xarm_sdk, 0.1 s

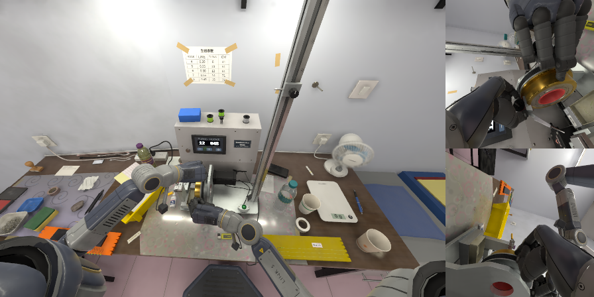R 359 117 939, 83 43 -36, -41 90 15, 0, tips 21 44 80, 17 51 125, 6 43 75, -10 40 66, -22 39 59. L 461 119 983, 67 0 -74, -5 100 -5, 11, tips 16 -28 124, 16 -62 124, 6 -45 63, -10 -43 56, -22 -42 51. Base. Head 3 46. Camera 97 2 1505, 70 4 -71, 5 -100 0
right.set_servo_cartesian([358.8, 116.7, 939.5, 157.2, 67.2, -177.0])
right.set_gripper_position(0)
right.move_thumb(21.0, 44.2, 80.4)
right.move_index(16.7, 50.6, 125.2)
right.move_middle(5.8, 43.2, 74.8)
right.move_ring(-9.9, 40.2, 66.2)
right.move_little(-21.9, 39.0, 59.4)
left.set_servo_cartesian([461.0, 118.6, 982.5, -176.4, 42.1, -174.4])
left.set_gripper_position(94)
left.move_thumb(15.8, -27.8, 124.1)
left.move_index(15.5, -61.9, 124.5)
left.move_middle(6.3, -45.0, 62.7)
left.move_ring(-9.8, -43.1, 56.0)
left.move_little(-21.9, -42.0, 50.6)
base.move(0.0, 0.0, 0.0)
head.move(2.9, 45.8)

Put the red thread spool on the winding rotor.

right.set_servo_cartesian([380.9, 114.6, 927.5, 159.7, 67.1, -176.5])
right.move_thumb(21.2, 44.0, 79.9)
right.move_index(15.9, 54.2, 125.8)
right.move_middle(5.8, 43.2, 74.7)
right.move_ring(-9.7, 40.2, 66.9)
right.move_little(-21.9, 39.1, 59.4)
left.set_servo_cartesian([469.0, 119.7, 976.1, -176.6, 41.6, -174.7])
left.set_gripper_position(0)
left.move_thumb(20.1, -61.9, 110.0)
left.move_index(20.4, -33.9, 111.5)
left.move_middle(6.2, -44.4, 62.7)
left.move_ring(-10.2, -43.4, 55.6)
left.move_little(-21.2, -41.2, 51.5)
base.move(-0.2, -0.1, 0.0)
head.move(3.0, 45.8)
